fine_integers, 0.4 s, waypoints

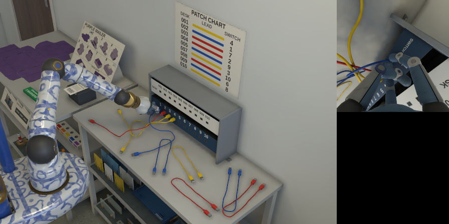R 666 185 91, 76 10 -64, 64 10 76, 16, tips 0 28 101, 8 -6 143, -9 -6 143. Base. Camera -157 -1238 1291, 43 68 -59, 85 -53 0
66605,18503,9116,15914,18364,8413,1643,0,2836,10115,790,-550,14256,-858,-631,14277,0,0,0

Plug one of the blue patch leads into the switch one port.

68118,18667,9078,15401,17787,9005,494,0,2826,10010,-814,140,13905,381,-198,13918,10,9,1
